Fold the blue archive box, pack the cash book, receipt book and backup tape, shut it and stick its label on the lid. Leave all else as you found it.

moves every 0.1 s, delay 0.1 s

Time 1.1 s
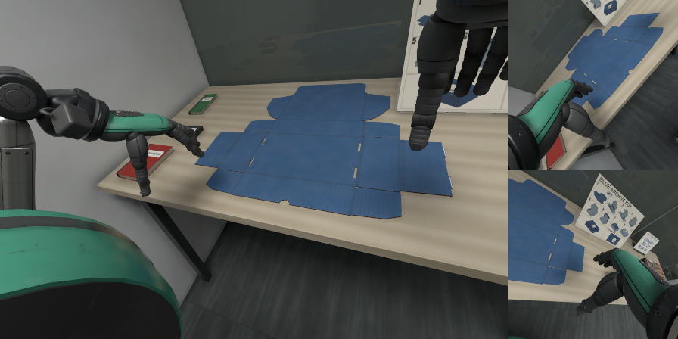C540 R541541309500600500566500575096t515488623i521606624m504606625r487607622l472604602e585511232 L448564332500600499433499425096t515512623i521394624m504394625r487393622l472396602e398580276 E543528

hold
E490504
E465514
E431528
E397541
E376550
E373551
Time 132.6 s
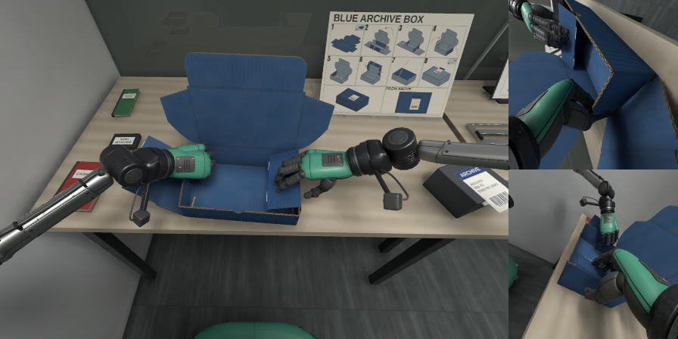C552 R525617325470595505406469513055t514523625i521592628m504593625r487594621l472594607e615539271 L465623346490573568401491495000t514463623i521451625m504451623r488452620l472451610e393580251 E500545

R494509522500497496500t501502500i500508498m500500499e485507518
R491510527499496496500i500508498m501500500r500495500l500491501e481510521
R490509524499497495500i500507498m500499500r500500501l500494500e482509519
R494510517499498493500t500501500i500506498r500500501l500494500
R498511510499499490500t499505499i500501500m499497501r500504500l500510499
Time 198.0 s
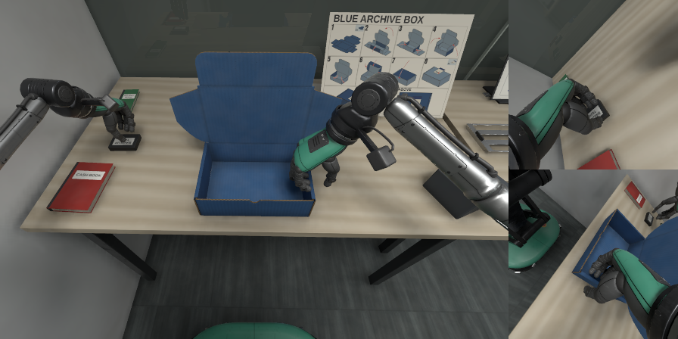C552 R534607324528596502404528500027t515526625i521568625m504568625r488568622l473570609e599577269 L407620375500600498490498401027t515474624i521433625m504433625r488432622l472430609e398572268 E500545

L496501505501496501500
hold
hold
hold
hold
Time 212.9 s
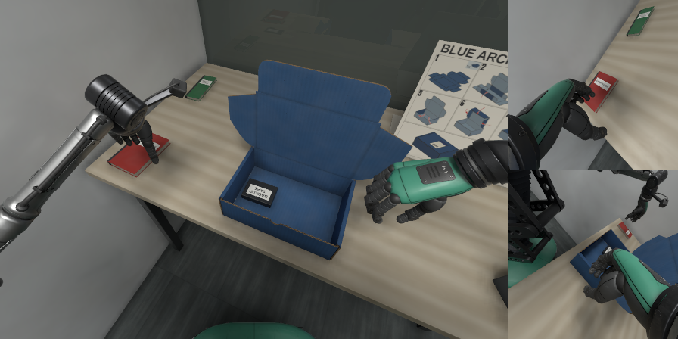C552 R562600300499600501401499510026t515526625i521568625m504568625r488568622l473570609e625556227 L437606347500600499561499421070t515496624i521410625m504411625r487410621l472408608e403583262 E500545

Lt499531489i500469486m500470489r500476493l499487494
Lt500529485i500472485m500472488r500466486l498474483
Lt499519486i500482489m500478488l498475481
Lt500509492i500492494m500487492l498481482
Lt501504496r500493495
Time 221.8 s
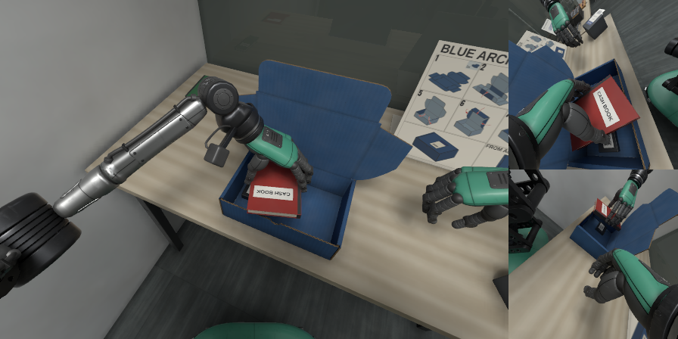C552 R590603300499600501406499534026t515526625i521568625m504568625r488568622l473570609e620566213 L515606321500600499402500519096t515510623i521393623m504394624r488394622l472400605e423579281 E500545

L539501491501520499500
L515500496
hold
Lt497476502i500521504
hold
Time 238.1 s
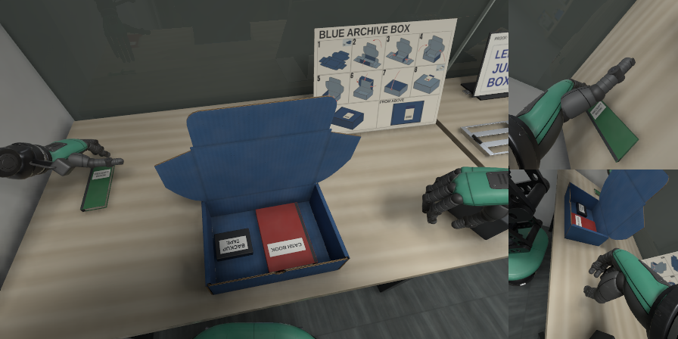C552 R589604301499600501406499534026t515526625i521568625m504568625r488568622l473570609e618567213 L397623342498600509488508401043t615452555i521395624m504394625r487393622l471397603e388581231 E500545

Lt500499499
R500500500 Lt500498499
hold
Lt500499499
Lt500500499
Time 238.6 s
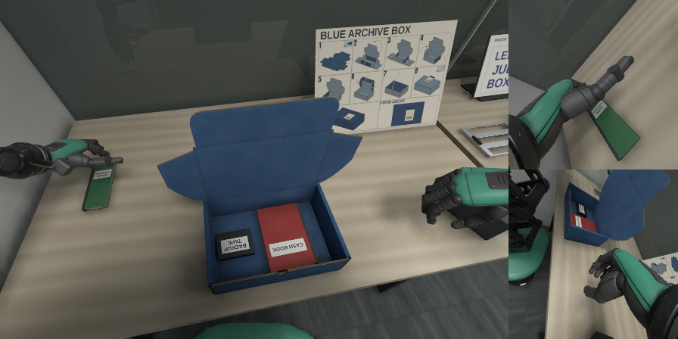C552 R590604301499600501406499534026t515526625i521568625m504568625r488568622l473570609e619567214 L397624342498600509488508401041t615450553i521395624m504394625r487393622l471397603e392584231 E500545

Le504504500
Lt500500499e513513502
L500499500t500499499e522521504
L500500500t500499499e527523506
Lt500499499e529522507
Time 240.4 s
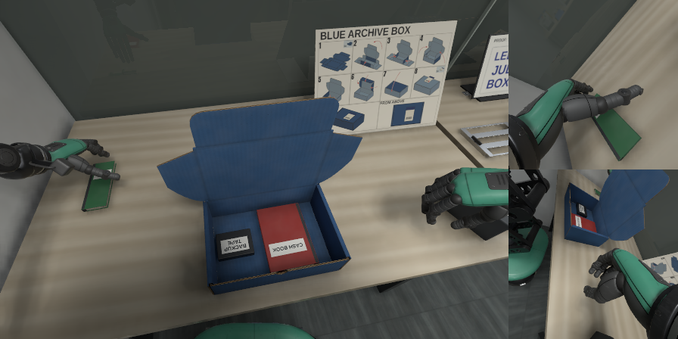C552 R590604301499600501406499534026t515526625i521568625m504568625r488568622l473570609e620567214 L397624343499600509488508401077t595486597i521395624m504394625r487393622l471397603e407596235 E500545

hold
hold
hold
L506499501500490500500t499495501i500505501m500505500r500505500l500503502
L511498502500481499500t500491501l500504502
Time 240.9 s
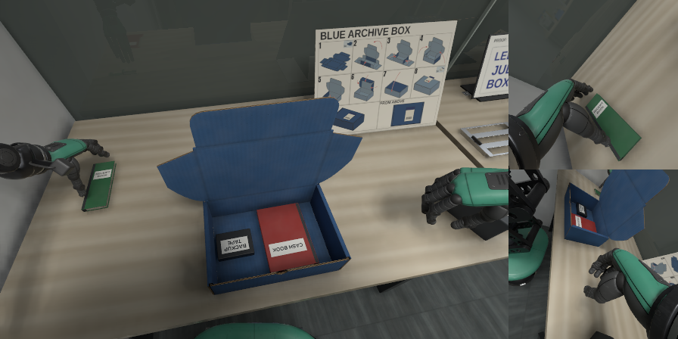C552 R590604301499600501406499534026t515526625i521568625m504568625r488568622l473570609e620567214 L397624343499600509488508401096t515512623i521395624m504394625r487393622l472399604e407596235 E500545

L515498502500476498500t500492501i500505500m500505500r500505500
L515498502499476499500i500505500m500505500r500504500
L513498502499476499500t500496500i500502500m500502500r500505500
L511498502499476499500t500488501i500505501m500504500
L507498501500475498500t499500500i500501500
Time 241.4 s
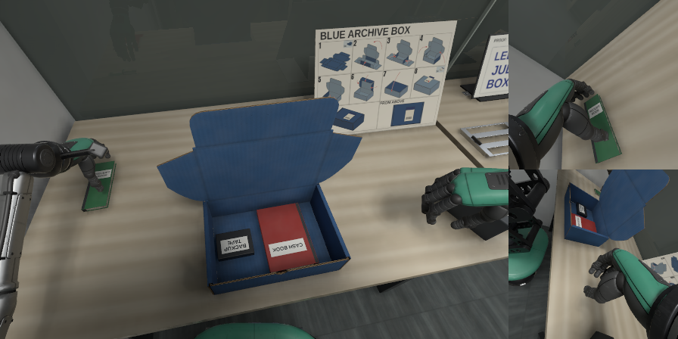C552 R590604301499600501406499534026t515526625i521568625m504568625r488568622l473570609e619567214 L403623343497600507525507403086t515503624i521403625m504401625r488401622l472403606e417601236 E500545

L504499501499474499500t500504500
L500498500499472499500
L497499499499472499500e514501516
L494499498499472498500e505498516
L492498499499472498500e503497518
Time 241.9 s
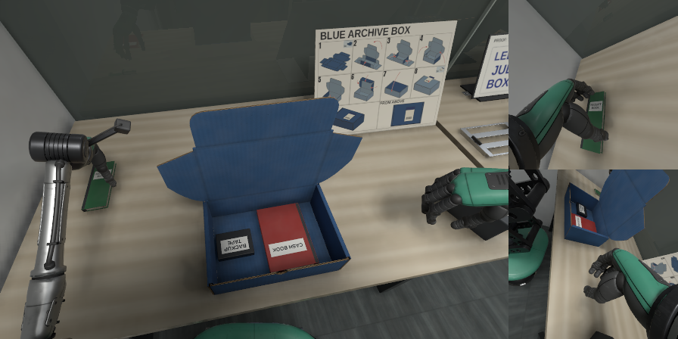C552 R590604301499600501406499534026t515526625i521568625m504568625r488568622l473570609e619567214 L405623344497600504566505425084t515503625i521404625m504404625r488403622l472403606e428603243 E500545

L492498499499471499500e500495520
L492499499499471499500e501494521
L491498498499471499500e501493522
L492498498499472498500e499491522
L492498498499472498500e500490523
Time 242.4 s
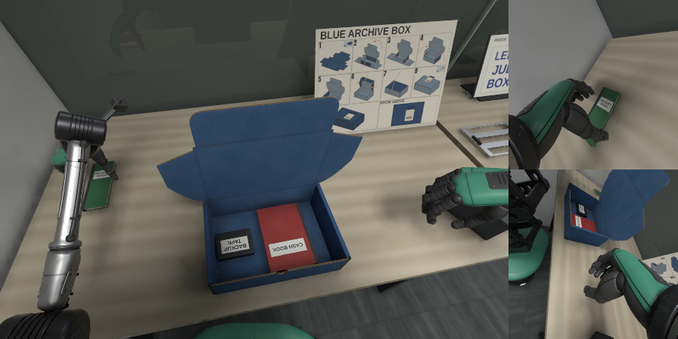C552 R590603301499600501406499534026t515526625i521568625m504568625r488568622l473570609e620567213 L401622343497600501594503466084t515503625i521404625m504404625r488403622l472403606e429601252 E500545

L492498499499471498500e505490525
L492499498499471498500
L493499498499473499500
L495498499499483499500
hold
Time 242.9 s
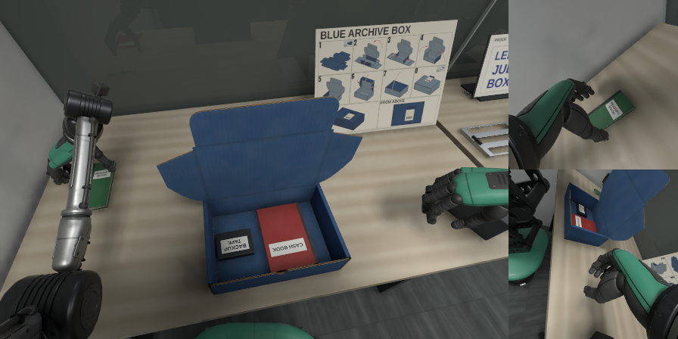C552 R590603301499600501406499534026t515526625i521568625m504568625r488568622l473570609e620567213 L397621342500600499599501514084t515503625i521404625m504404625r488403622l472403606e432596264 E500545

L499499500500499500500
hold
hold
L500509500
L500517500
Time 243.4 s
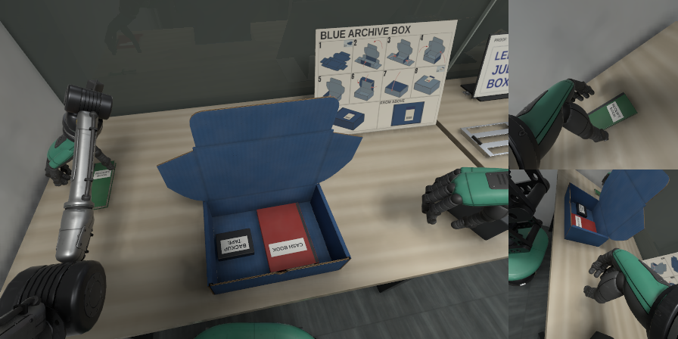C552 R590603301499600501406499534026t515526625i521568625m504568625r488568622l473570609e620567213 L397621342500600499598500521084t515503625i521404625m504404625r488403622l472403606e432595266 E500545

L500523499
L500521500
L500522500
L500520500
L500513500
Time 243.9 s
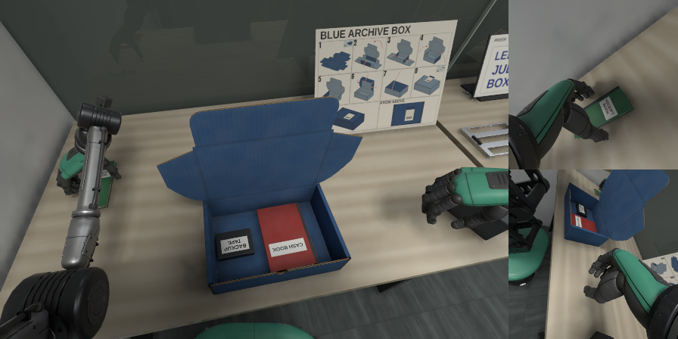C552 R590603301499600501406499534026t515526625i521568625m504568625r488568622l473570609e620567213 L397632342500600499598500520084t515503625i521404625m504404625r488403622l472403606e433596264 E500545

hold
L500501500
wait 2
Lt500496500i500505500m500506501r500505500
hold
Lt500496500i500505500r500505500
Lt500496500i500505500m500505500r500505500
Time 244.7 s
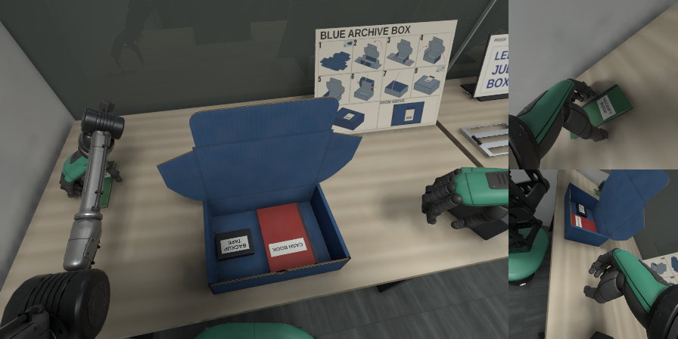C552 R590603301499600501406499534026t515526625i521568625m504568625r488568622l473570609e619567214 L397634342499600499598501521079t515500625i521408625m504405625r488407622l472403606e434597264 E500545

L500502500t500496500i500505500m500505500r500505500
Lt500496500i500505500m500505500r500505500l500497499
Lt500496500i500505500m500505500r500505500
Lt500496500i500505500m500505500r500505500l500497499
Lt500496500i500505500m500505500r500505500
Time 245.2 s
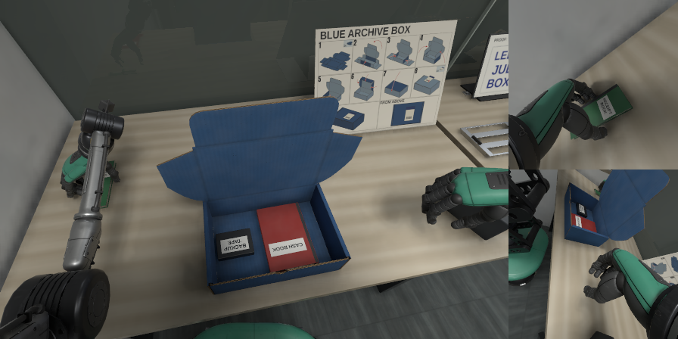C552 R590603301499600501406499534026t515526625i521568625m504568625r488568622l473570609e619567214 L396634342499600499598501520069t515496624i521415625m504409625r488415622l472401605e434597264 E500545

Lt500495500i500505500m500505500r500505500
Li500505500m500505500r500505500
Lt500495500i500505500m500505500r500505500
Lt500495500i500505500m500505501r500505500
Lt499500500i500505500m500505501r500500499
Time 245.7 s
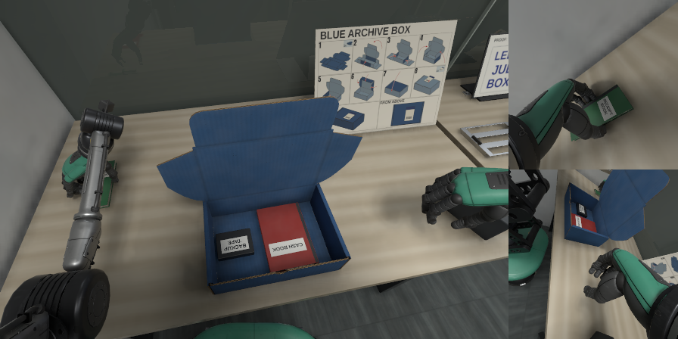C552 R590603301499600501406499534026t515526625i521568625m504568625r488568622l473570609e619567214 L396634342500600499598501520059t515493624i521421625m504416625r488422622l472401605e434597264 E500545

Li500501500m500505500r500499500
Li500499500
Lt500499500m500505500
Lm500505500
hold
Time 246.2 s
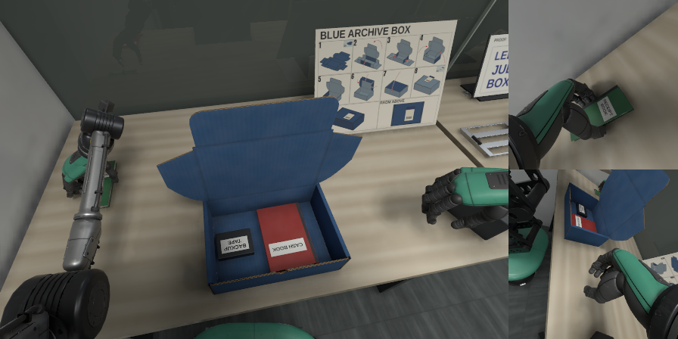C552 R590603301499600501406499534026t515526625i521568625m504568625r488568622l473570609e619567214 L396634342499600499598501520057t515493624i521422625m504421625r488421622l472401605e434597264 E500545

Lt500498500i500501500m499500500l500501500
Lt501490500i500505500m500501500r500501500
Lt501481499i500509499m500503500r500502499l500502501
Lt501476498i500512498m500505499r500503499l499502501
Lt501478498m500506499l499502501
Lt501477497i499513498m500508499l500501500
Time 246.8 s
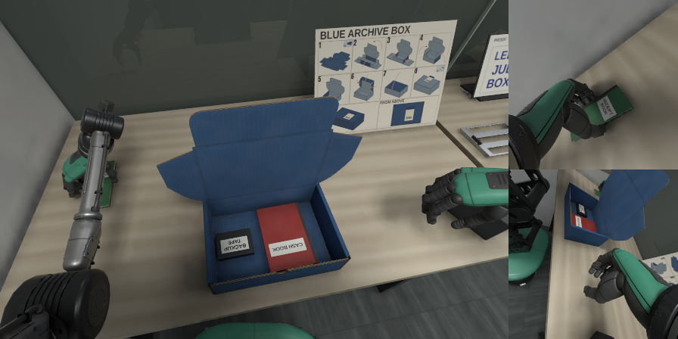C552 R590603301499600501406499534026t515526625i521568625m504568625r488568622l473570609e619567214 L396633342500600499598501520053t515491625i521423625m504422625r488422621l472405607e434597264 E500545

Ll500501500
Ll500502501
Ll500502501
hold
L500500500
L500490500
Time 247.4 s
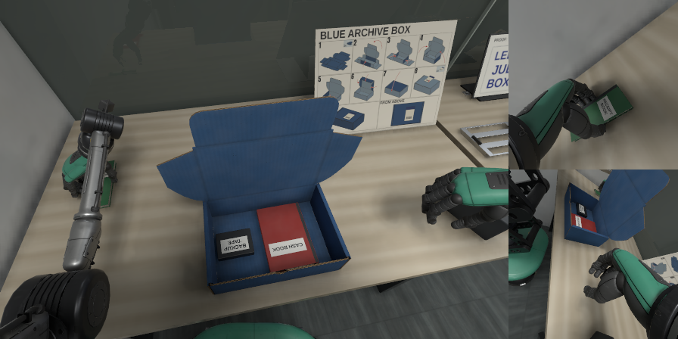C552 R590603301499600501406499534026t515526625i521568625m504568625r488568622l473570609e619567214 L396633342500600499598501520053t515490625i521423625m504423625r488422621l473410609e434597264 E500545

L501480500500501500500
L503473501500506500500
L507475502500513500500t499478497
L512479503500522500500
L515483504500528500500e489505484
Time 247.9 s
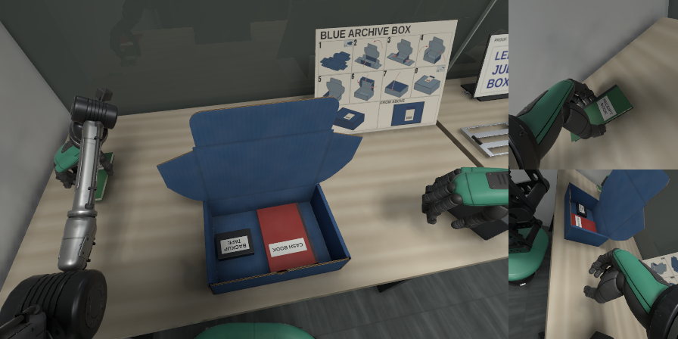C552 R590603301499600501406499534026t515526625i521568625m504568625r488568622l473570609e620567213 L398624342500600499600500509053t515490625i521423625m504423626r487422621l473410609e433597263 E500545

L516485505500531500500
L516486505500530500500
L511491503500520500500
hold
L500499500
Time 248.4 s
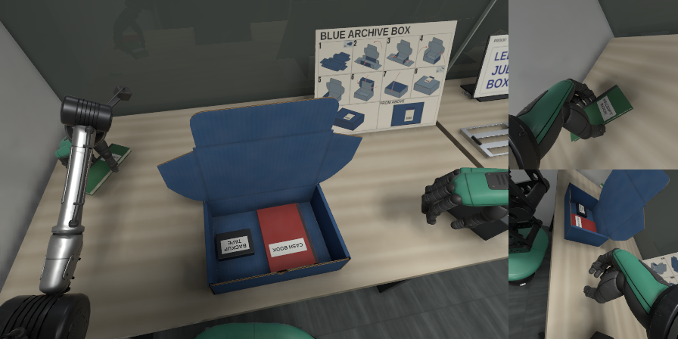C552 R590604301499600501406499534026t515526625i521568625m504568625r488568622l473570609e620567214 L405618345499600499594500465053t514490624i521423625m504423626r487422621l473410609e428599256 E500545

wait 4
L499500500
hold
hold
hold
B498499501
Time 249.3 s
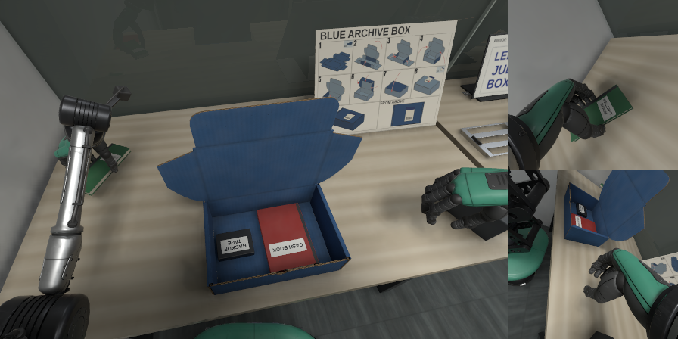C552 R590604301499600501406499534026t515526625i521568625m504568625r488568622l473570609e620567213 L405618344500600499594500466053t514490624i521423625m504423626r487422621l473410609e428599256 E500545

B493495505
B486490511
B478483516
B471478521
B465473525
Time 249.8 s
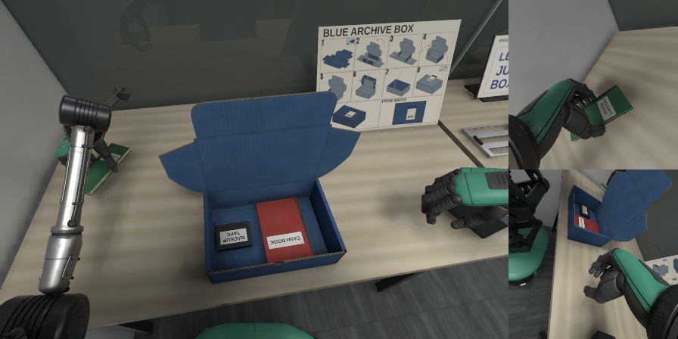C552 R590604300499600501406499534026t515526625i521568625m504568625r488568622l473570609e619566214 L405619344500600499594500466053t514490624i521423625m504423626r487422621l473410609e428599258 E500545

B461469529
B458467531
B457466533
B457466533
B458466531
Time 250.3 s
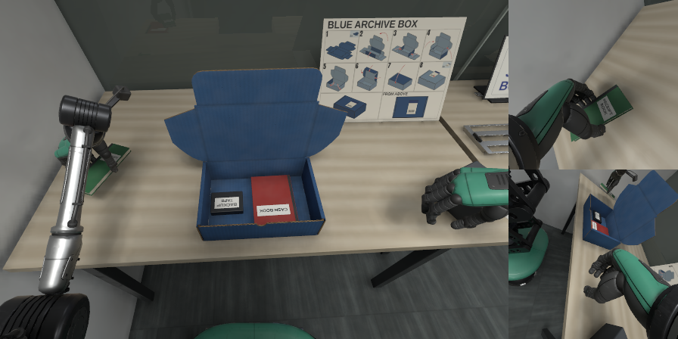C552 R590604301499600501406499534026t515526625i521568625m504568625r488568622l473570609e618567214 L405618345500600499594500466053t514490624i521423625m504423626r487422621l473410609e427599259 E500545

B460469529
B465472526
Li500513498m501508498r500502500 B470477522
B477482517
B484488512
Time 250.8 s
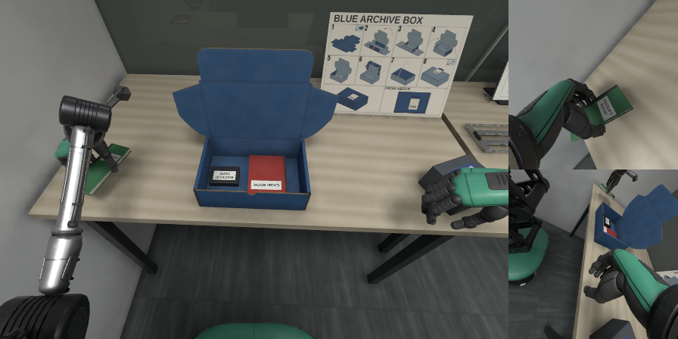C551 R590604301499600501406499534026t515526625i521568625m504568625r488568622l473570609e618567215 L405618345500600499594500466053t514490624i521423625m504423625r487422621l473410609e427599258 E500545

B492494507
hold
hold
hold
hold
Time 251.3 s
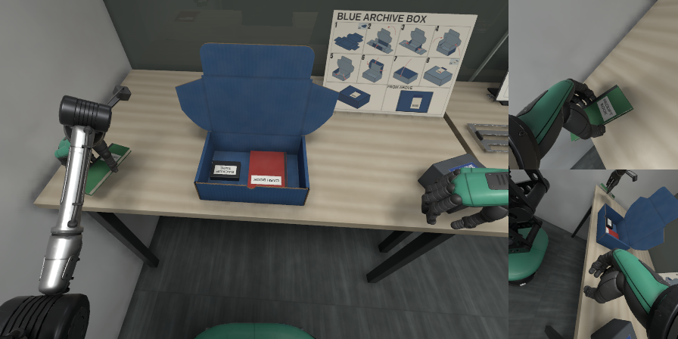C552 R590604301499600501406499534026t515526625i521568625m504568625r488568622l473570609e620567213 L405618344500600499594500466053t514490624i521423625m504423625r487422621l473410609e428599256 E500545

hold
L511495499500513500500
L521493499500527500500
L527491498500534500500
L528490498500534500500
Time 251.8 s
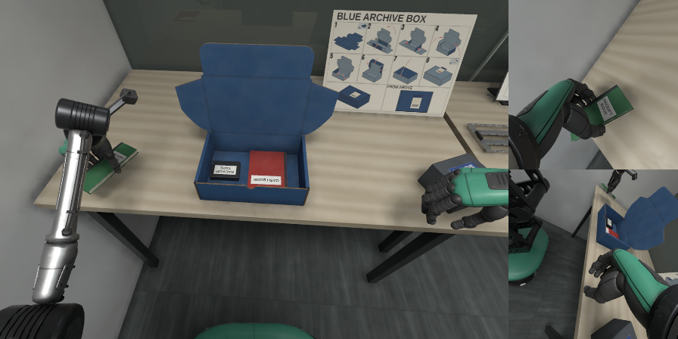C552 R590604301499600501406499534026t515526625i521568625m504568625r488568622l473570609e620567213 L410616344500600499584500445053t514490624i521423625m504423625r487422621l473410609e427600253 E500545

L528490498500534500500
L527490499500534500500
L527491498500534500500
L527491498500534499500
L528491498500535499500
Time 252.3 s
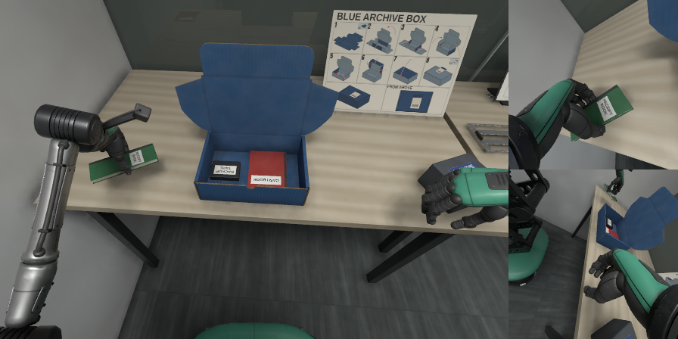C552 R590604301499600501406499534026t515526625i521568625m504568625r488568622l473570609e620567213 L424612344499600499539499408053t514490624i521423625m504423625r487422621l473410609e421600247 E500545

L530491499500535499500
L532492500500534500500
L534492500500534500500
L536493501500534499500
L539494501500534499500
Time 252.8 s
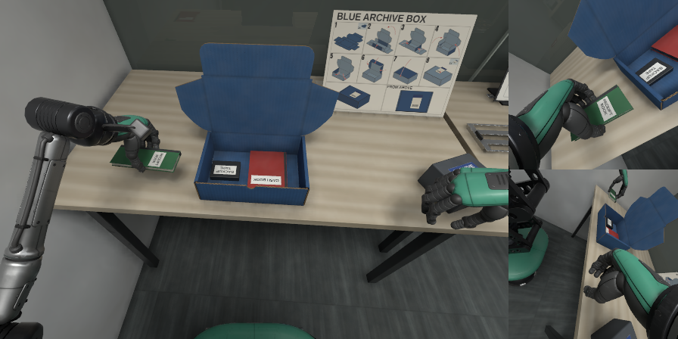C552 R590604301499600501406499534026t515526625i521568625m504568625r488568622l473570609e620567214 L440608343499600499480499402053t514490624i521423625m504423625r487422621l473410609e416598248 E500545

L541495501500534499500
L543496501500534500500
L547497502500534500500
L552498502500534499500
L557499502499534499500
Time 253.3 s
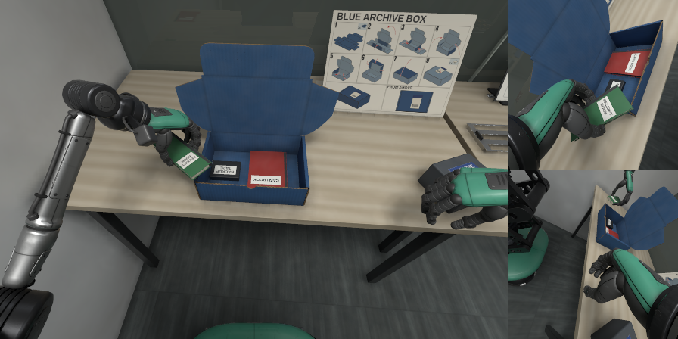C552 R590604301499600501406499534026t515526625i521568625m504568625r488568622l473570609e620567214 L462606344500600500428499430053t514490624i521423625m504423625r487422621l473410609e416594258 E500545

L562501503499534499500
L566502503500534500500
L570503503500534500500
L573503503500534500500e535475539
L568503503500532499500e532468538
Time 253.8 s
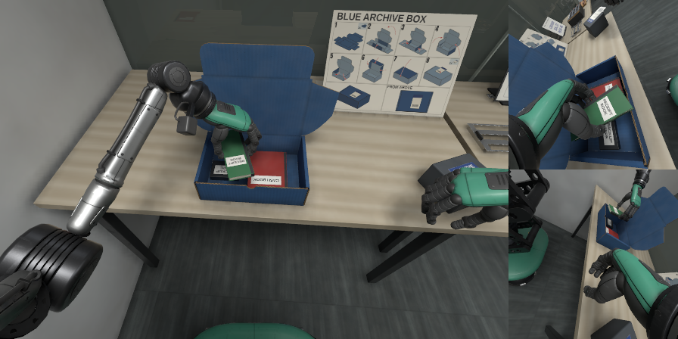C552 R590604301499600501406499534026t515526625i521568625m504568625r488568622l473570609e620567213 L494607345500600498401499483053t514490624i521423625m504423625r487422621l473410609e430588275 E500545

L543502502501520499500e521477524
L517500501501508499500
hold
hold
hold
